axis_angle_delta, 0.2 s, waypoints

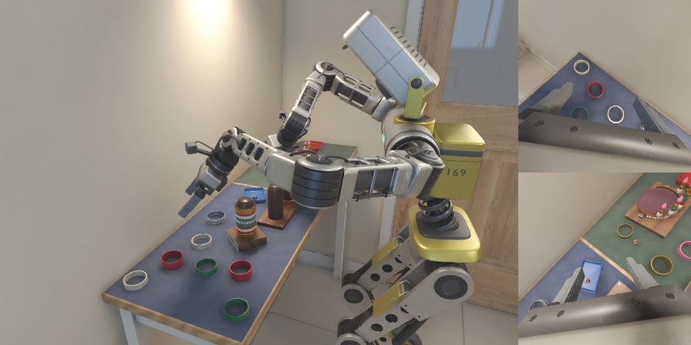R 460 -131 159, 44 -51 -74, -75 -66 1, 76. L 600 279 186, 64 19 -74, 29 -96 0, 110. Base. Camera 190 1042 640, 24 -88 -41, -97 -25 -3

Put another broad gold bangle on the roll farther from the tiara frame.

right position: 3.1 -3.9 -1.1; rotation: 0.00 -0.04 -1.00 8.2
left position: 0.0 0.0 0.0
base: 0.0 0.0 0.0
